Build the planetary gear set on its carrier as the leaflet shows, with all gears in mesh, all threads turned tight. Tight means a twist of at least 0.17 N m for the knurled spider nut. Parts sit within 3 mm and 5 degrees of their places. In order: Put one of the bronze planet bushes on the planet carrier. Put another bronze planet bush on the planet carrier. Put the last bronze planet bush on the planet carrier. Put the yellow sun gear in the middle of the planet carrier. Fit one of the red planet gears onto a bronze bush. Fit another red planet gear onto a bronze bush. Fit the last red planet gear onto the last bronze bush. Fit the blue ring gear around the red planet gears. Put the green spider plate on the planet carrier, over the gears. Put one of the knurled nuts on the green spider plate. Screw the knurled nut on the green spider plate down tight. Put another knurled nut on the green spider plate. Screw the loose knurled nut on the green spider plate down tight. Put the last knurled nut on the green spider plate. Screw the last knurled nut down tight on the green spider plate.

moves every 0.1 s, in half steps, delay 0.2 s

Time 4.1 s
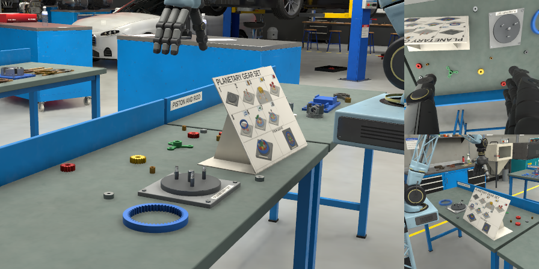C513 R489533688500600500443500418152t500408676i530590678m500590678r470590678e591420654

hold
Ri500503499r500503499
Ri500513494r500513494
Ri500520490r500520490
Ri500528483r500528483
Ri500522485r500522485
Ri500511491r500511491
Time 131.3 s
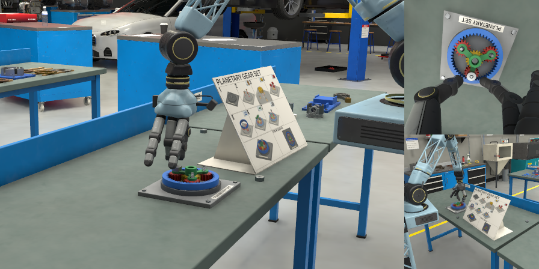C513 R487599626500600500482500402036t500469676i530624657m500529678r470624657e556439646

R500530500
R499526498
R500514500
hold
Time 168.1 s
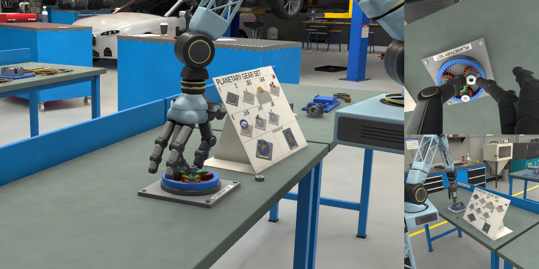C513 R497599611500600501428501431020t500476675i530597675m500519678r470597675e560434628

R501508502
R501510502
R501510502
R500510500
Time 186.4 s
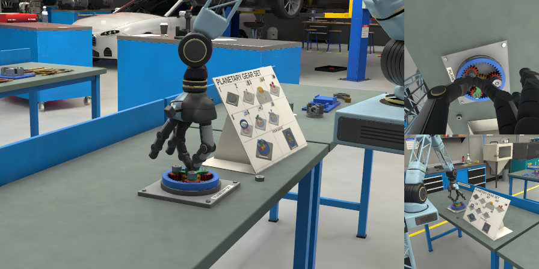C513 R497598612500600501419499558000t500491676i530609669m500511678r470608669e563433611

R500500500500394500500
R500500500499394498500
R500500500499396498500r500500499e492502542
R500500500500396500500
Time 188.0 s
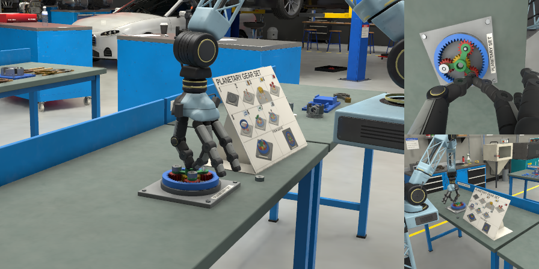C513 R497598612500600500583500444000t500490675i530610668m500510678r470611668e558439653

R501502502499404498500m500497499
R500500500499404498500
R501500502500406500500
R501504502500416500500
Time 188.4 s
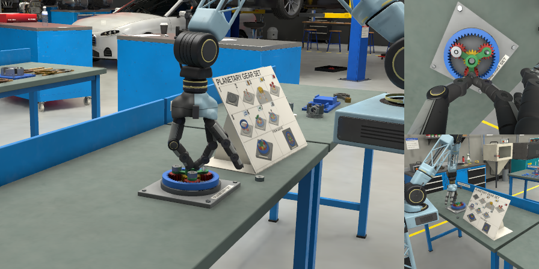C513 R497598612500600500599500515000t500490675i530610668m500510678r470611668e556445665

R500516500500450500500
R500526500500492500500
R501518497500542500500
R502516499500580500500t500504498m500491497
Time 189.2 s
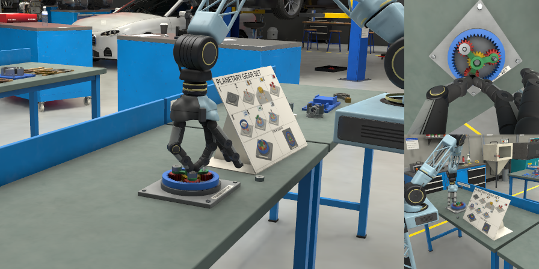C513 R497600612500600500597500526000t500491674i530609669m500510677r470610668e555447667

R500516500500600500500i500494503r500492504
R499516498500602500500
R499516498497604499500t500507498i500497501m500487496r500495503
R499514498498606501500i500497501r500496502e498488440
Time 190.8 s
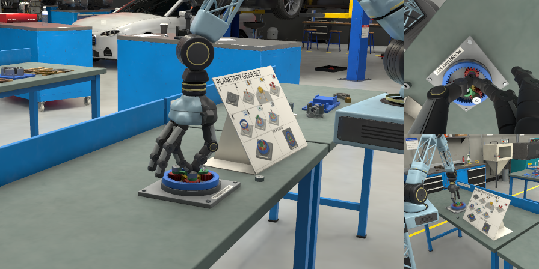C513 R497600612500600500403501474000t500492675i530595676m500509678r470595676e560434622

R499516503501616502500
R501516502501614502500
R501516502501614502500
R501516502501612502500
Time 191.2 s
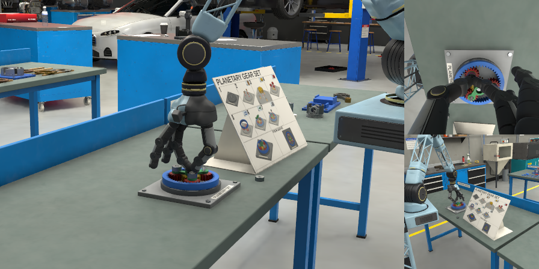C513 R497600612501600500417501555000t500492675i530595676m500509678r470595676e561435611

R501516502500610500500
R501516502502610499500e497522434
R500516500502610499500e498524431
R500516500502608499500e498524436
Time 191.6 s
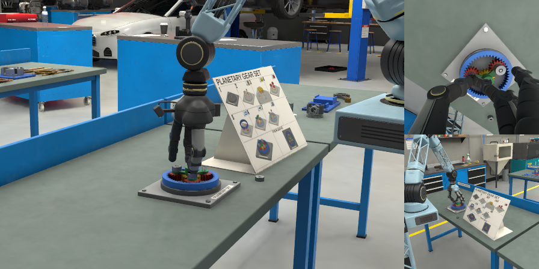C513 R497600612500600499484501599000t500492675i530595676m500509678r470595676e563436601

R500516500502604499500
R500516500502570499500
R500516500503530501500
R501516502m500488496
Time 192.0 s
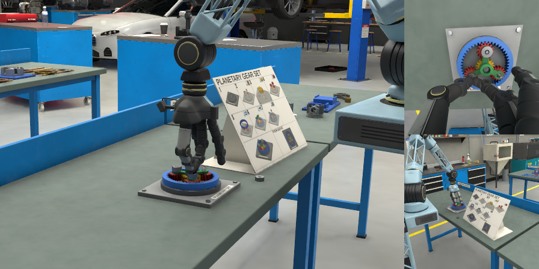C513 R497600612500600499558500581000t500492675i530595676m500509678r470595676e564439588

Rm500488495
hold
R501504502t500502499i500506497m500493497r500506497
R501490502500500500500t500489501i500518490m500506500r500517491
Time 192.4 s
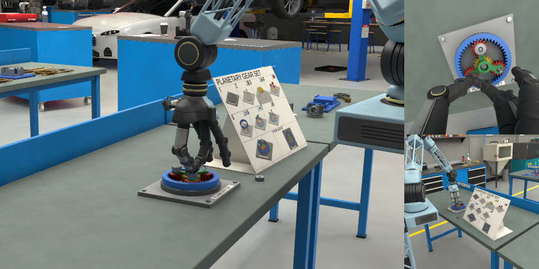C513 R497600612500600500568500574000t500492675i530595676m500509678r470595676e564440586

R501486502500466500500t500480501i500520488m500517500r500517490
R502490504500426500500t500479501i500516490m500518501r500519488
R499496503500404500500t500485500i500514490r500515489
R496500502500398500500i500510492m500506500r500512491
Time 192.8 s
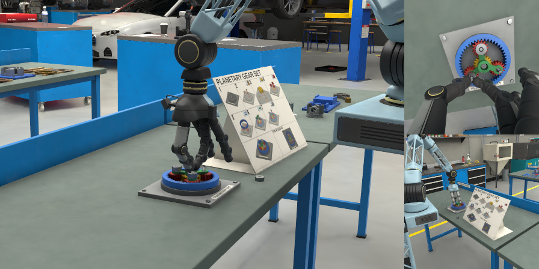C513 R498599612500600500560500580008t500484676i530609668m500515677r470608669e566438587

R498498501500396500500i500507494
R498498501500396500500t500499500i500502498
R500500500500396500500i500504496r500502498
R500500500500396500500
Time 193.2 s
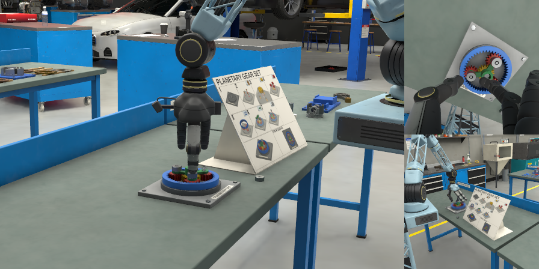C513 R497598612500600500489500599035t500470676i530622660m500528678r470623659e564435599

R500500500500394500500
R498500501500392500500i500504496
R498500501499392498500r500503497
R500500500501394497500
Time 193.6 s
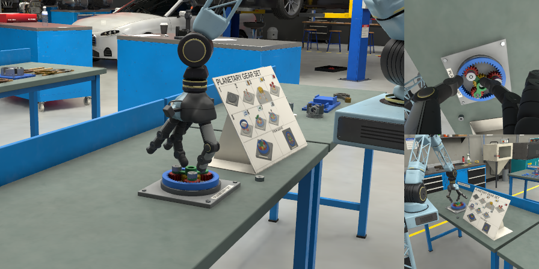C513 R497598612500600500421499561036t500469676i530622659m500528678r470623659e563433609

R500500500500394500500
R501500497500392500500e494500541
R500500500500396500500
R500512500500430500500
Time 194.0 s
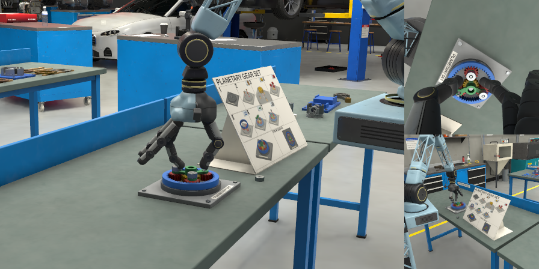C513 R497598612500600501401500484036t500469676i530622659m500528678r470622659e562433620

R502528499499472498500
R502532499
R499524498
R500512500
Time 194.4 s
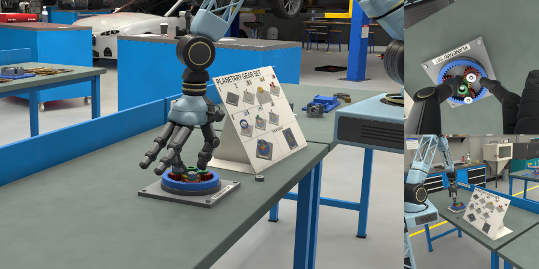C513 R497601612500600500423500437036t500469676i530622659m500528678r470622659e559435626

hold
hold
R503500501t500501500i500503497m500499500r500502498
R503502501t500504500m500496500
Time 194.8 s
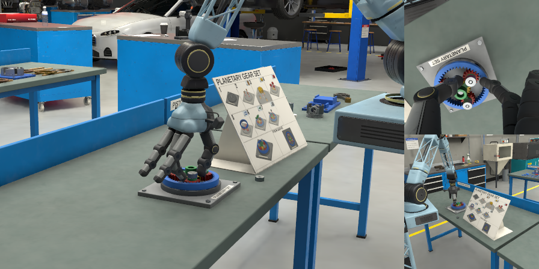C513 R497604612500600500422500437036t500469676i530622659m500528678r470622659e557437626

Rt500505500m500495500
Rm500495500
R500500500501502502500t500505500m500495500
Rt500505500m500495500
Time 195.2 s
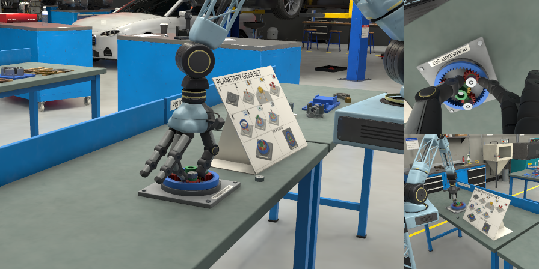C513 R497605612500600500422500437028t500473676i530621660m500524678r470621660e557437626

R500498500500502500500m500495500
Rt500499500m500495500
Rt500505498i500503497m500492497
Rt500517493i500500499m500476489r500499500
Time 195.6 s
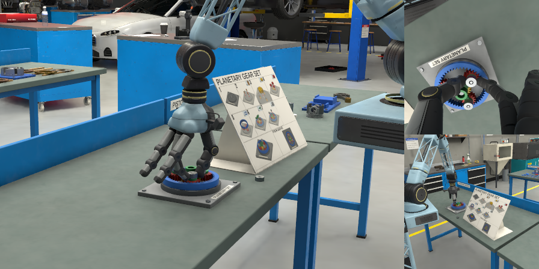C513 R497604612500600500421500438021t500476676i530621660m500520678r470621660e557437625

R501500502500502500500t500528488i500496503m500463479r500496503
Rt500530486i500494505m500459476r500493505
R500498500500502500500i500495504r500495504
R500498500500504500500i500496503r500497502
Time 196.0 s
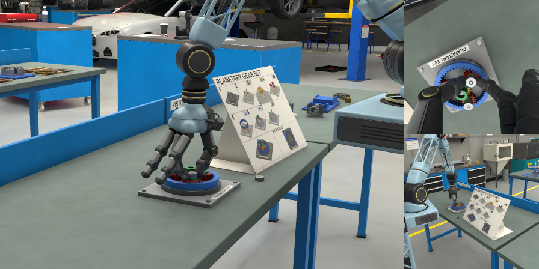C513 R497605612500600500421500439016t500478675i530615665m500518677r470615665e557437625

R500496500500520500500i500496502r500499501
R498496501500538500500i500497502m500459476r500498501
R498498501500550500500i500498501r500497502
R498498501500556500500i500495503
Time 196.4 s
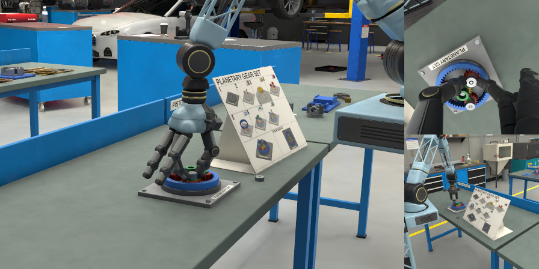C513 R497605612500600500415500448016t500478675i530609669m500518677r470610669e557437624

R500496500500556500500i500495503r500497502
R500496500500554500500i500495503r500498501
R500498500501534502500
hold
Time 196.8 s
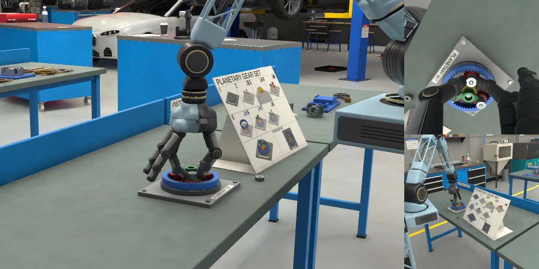C513 R497605612500600500401500484016t500478675i530605672m500518677r470606671e557437619

R500498500500504500500i500498501r500498501
hold
Rt500522491m500467484r500498501
R500496500t500508498i500501500m500488496r500501500
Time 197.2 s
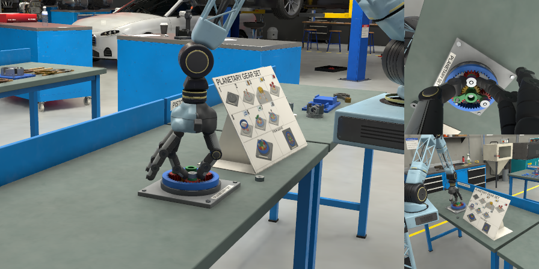C513 R497605612500600500400500494016t500478675i530602673m500518677r470604672e558436617

Rt500499500m500500501r500502499
R500496500m500501500
Rt500500499r500501499
Rt500500499i500500499m500500499r500505497
R501494502t500498499i500501499m500502499r500504497
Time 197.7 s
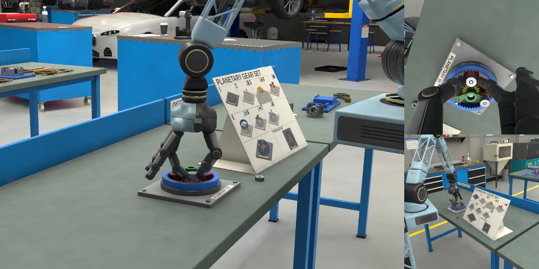C513 R497604612500600500400500494021t500476676i530603673m500520679r470603673e558436617

R508474512t500494499i500508495m500508499r500505496
R518456527t500489500i500513491m500512500r500508494
R537458551500504500500i500515489m500511501r500512491
R552472570500508500500t500494501i500510492r500514489
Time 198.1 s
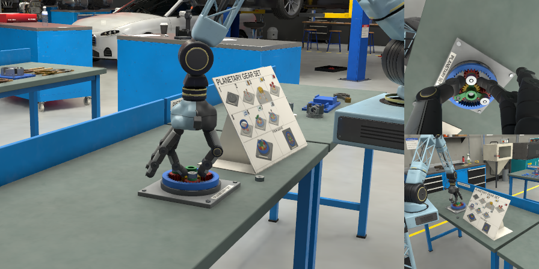C513 R497602613500600500400500495026t500474675i530605672m500523677r470605672e560435618

R559488580500510500500i500511492r500512491
R566496581499512498500i500509493m500501500r500508494
R572500573499514498500i500505495r500504497
R579500565502514499500i500504496r500501499
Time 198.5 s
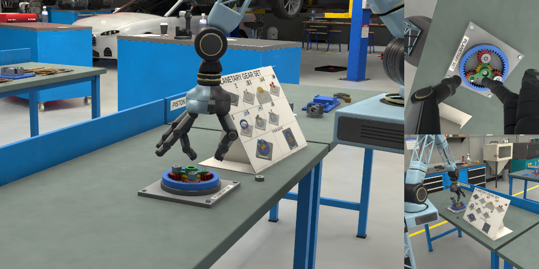C513 R507595626499600500400499500045t500465676i530618663m500533678r470620660e570428625

R587502554502512499500
R591506545501512497500
R589520542499512498500r500502498
R584534536500512500500
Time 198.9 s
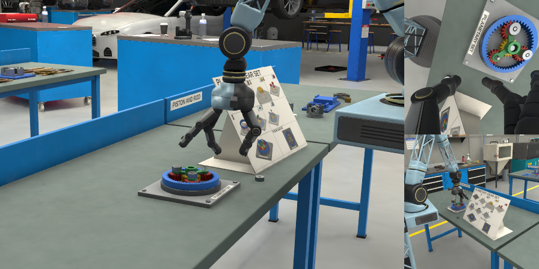C513 R524596640499600500400499510046t500464676i530624657m500533678r470623658e578423632

R563540526502510499500
R540538516502508499500r500503497
R519524506
hold
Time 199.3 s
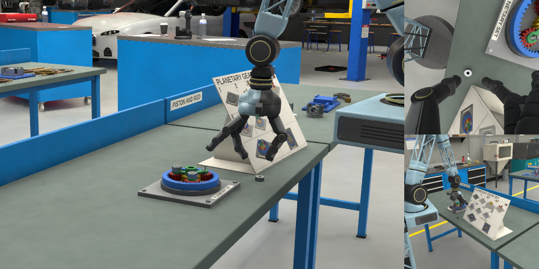C513 R542602648499600500402499518046t500464676i530624657m500533678r470623659e579423638

hold
hold
R497524504499500498500t500502500m500498500r500502498
R496546505t500505500m500495500
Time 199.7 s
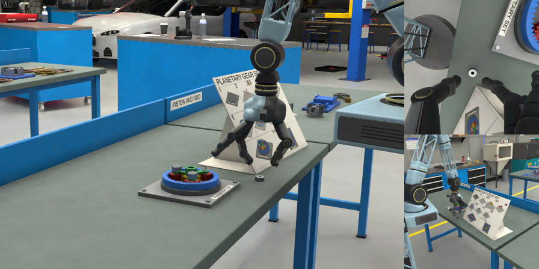C513 R544605648499600500402499520046t500464676i530624657m500533678r470622659e576424639

R496554505t500505500m500495500
R498546501500498500500t500505500m500495500r500503497
R502526499t500505500m500495500
Rt500505500m500495500
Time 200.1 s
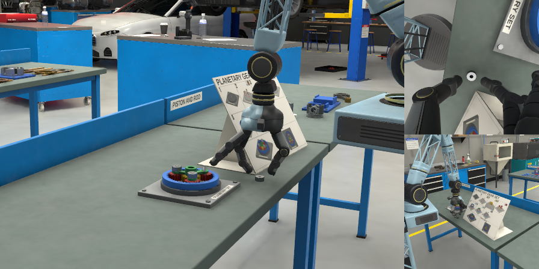C513 R543613649501600500402501520039t500468676i530624657m500530678r470621660e568430642

Rt500505500m500495500
R500504500t500505500m500495500
Rt500505500m500495500
Rt500505500m500495500
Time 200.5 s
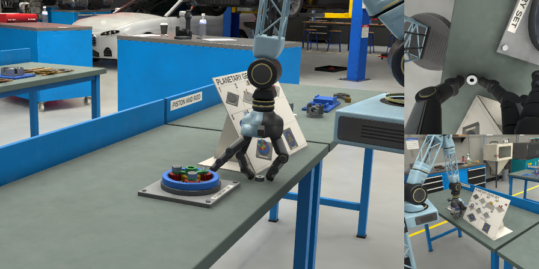C513 R544615649501600500402501519029t500472676i530624657m500525678r470621660e564432643

Rt500505500m500495500
Rt500502500m500499500
Rt500504499i500499502m500494498r500503497
Rt500508497i500495504m500487495r500499501
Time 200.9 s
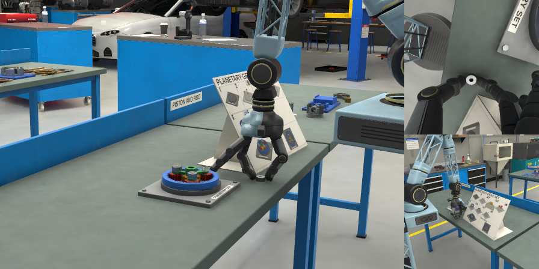C513 R544615649501600500402501519022t500475676i530624657m500520678r470621660e564432643

Rt500512496i500493506m500482493r500495504
Ri500492506m500484494r500493506
R496500502i500492506m500484494r500492506
R496476502t500512496i500492506r500493505
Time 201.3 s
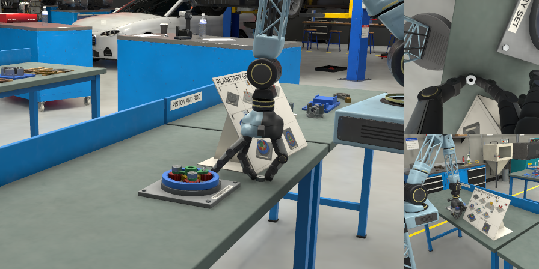C513 R544615649501600500402501519019t500476676i530620660m500518677r470619662e564432643

R496448497t500510496i500492505m500487495r500495503
R488420490500504500500t500506498i500492505m500492497
R468414482t500505498i500492505m500494498
R442432469501504497500t500506498i500492505m500492497e545474448
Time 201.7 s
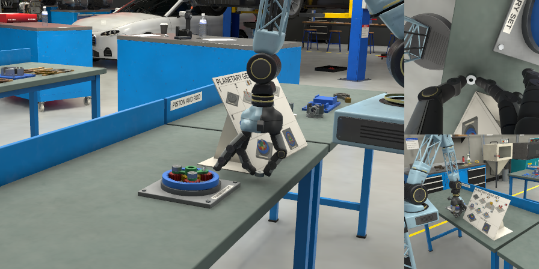C513 R543610649500600500402500519018t500477676i530611667m500518677r470607671e570428641

R420460458501506497500t500507498i500492504m500489497e503498449
R406482449t500509497i500492504m500488496
R405496450500504500500t500510497i500494503m500486495
R406502449500506500500t500509497i500496502m500488495r500505497
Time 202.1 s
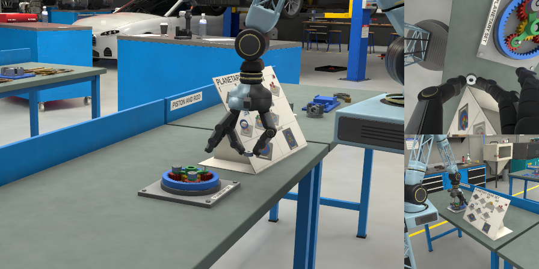C513 R532596643501600500403501523019t500476676i530601673m500519678r470602674e580422631

R409506450500506500500t500505499m500493498
R425512460t500506498m500491497
R448516473500502500500t500505499m500493498
R475510486t500506498m500491497
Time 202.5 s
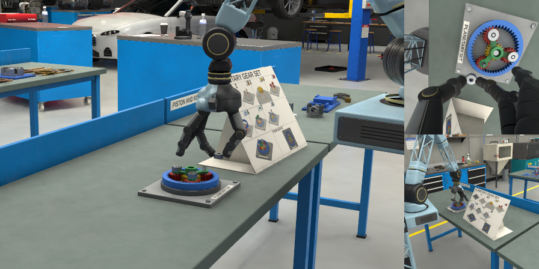C513 R511596632503600501404502527019t500477676i530595676m500519678r470604673e570428624

Rt500505498i500501500m500493497r500502498
R501500502m500493498
R501500502i500502499r500503498
hold
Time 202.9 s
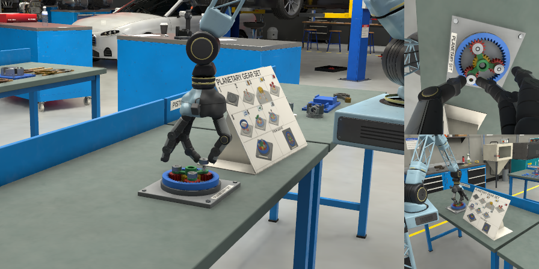C513 R504598628503600501404503527019t500476676i530595676m500519678r470606671e565431621

R501502502498500501500
R502506504496500502500
R502508504
R500508500
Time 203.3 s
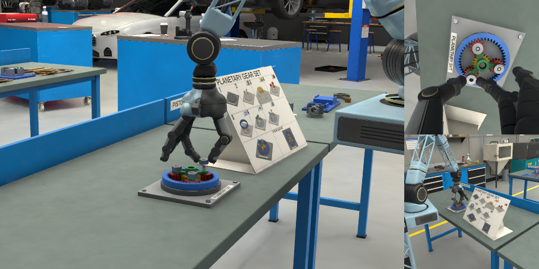C513 R504598628502600500404502528019t500477676i530597675m500519678r470607671e565431622

R500508500
R500510500
R501510502
R500510500500506500500
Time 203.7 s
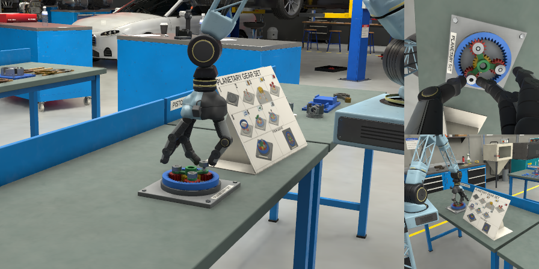C513 R504600628502600499404502527019t500477676i530597675m500519678r470607671e563432623

R500506500500538500500
R500502500500574500500
R501502497500590500500t500507498i500499500m500491497
R502502499500594500500t500508497i500498501m500490496r500501499
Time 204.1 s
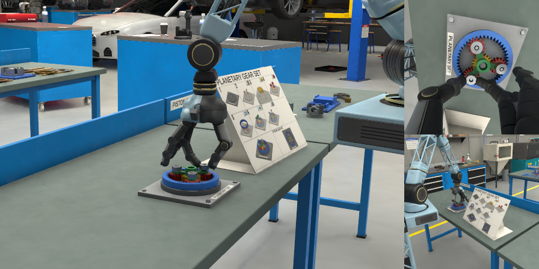C513 R505602629502600499408502538019t500476676i530597675m500519678r470607671e562433622

R500502500500594500500t500509497m500488495
R499502498502594499500t500510497m500486495r500501499
R499502498502594499500t500511496m500485494
R499500498502586499500t500512496i500499500m500484494
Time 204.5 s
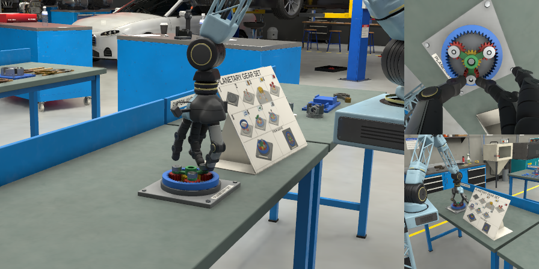C513 R505602629501600498453502588019t500476675i530596676m500518677r470605672e562434614

R498500501500554500500
R498502501500520500500
hold
hold
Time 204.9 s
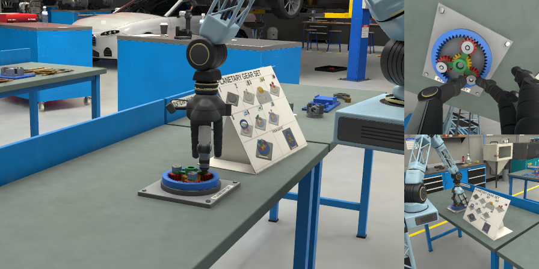C513 R505602628501600498508502600018t500477675i530594676m500518677r470603673e562435607

R498500501t500506498m500492497r500503499
Rt500499500m500499500r500501500
R498500501m500501500
Rt500499500
